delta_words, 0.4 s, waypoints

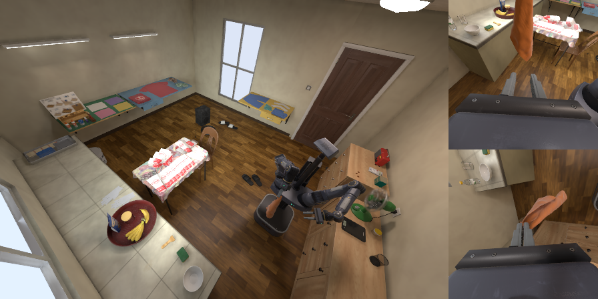R 517 1013 545, -27 85 -46, 56 53 64, 2. L 786 1195 475, -85 50 19, 22 0 97, 30. Base. Camera 1563, 7 71 70, 100 -10 0

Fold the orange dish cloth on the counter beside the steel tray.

R left 1 down 1 near 1 close 2 L left 1 B435557493
